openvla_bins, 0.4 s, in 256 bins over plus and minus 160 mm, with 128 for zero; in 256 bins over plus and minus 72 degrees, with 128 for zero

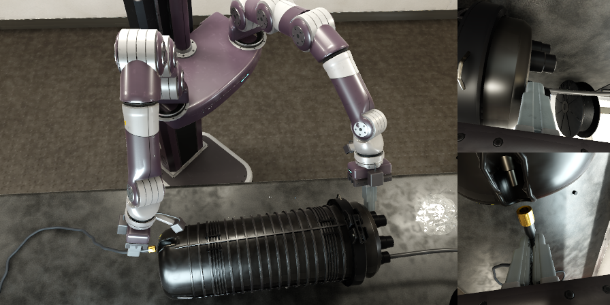R -232 236 925, -27 72 64, 11 68 -72, 7. L 369 137 989, 15 91 38, 98 -17 2, 0. Camera 1107, 3 -48 -88

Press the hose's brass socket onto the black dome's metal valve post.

141 126 129 128 129 128 0 128 128 128 128 128 128 1
